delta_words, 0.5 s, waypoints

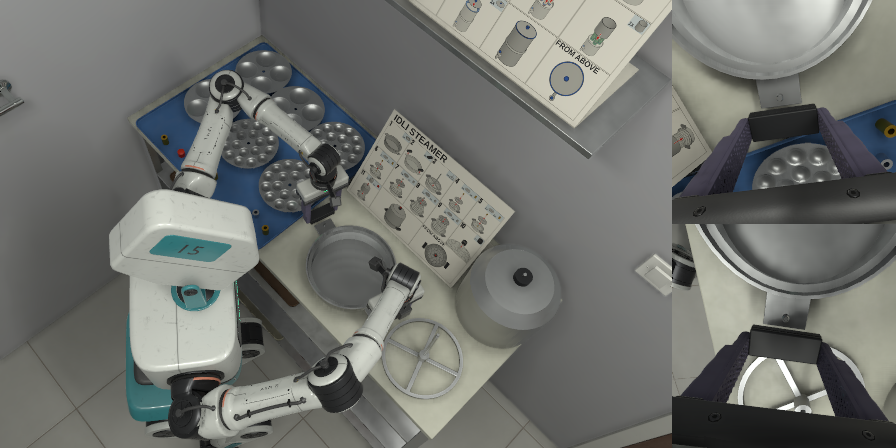R 223 1473 506, 0 100 0, 87 0 50, 75. L 48 1467 809, 0 100 0, -87 0 -50, 75. Base. Camera 2394, 5 88 46, 100 -6 0

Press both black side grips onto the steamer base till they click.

R left 13 down 13 away 18 tipaway 0 close 10 L right 13 down 12 near 18 close 10
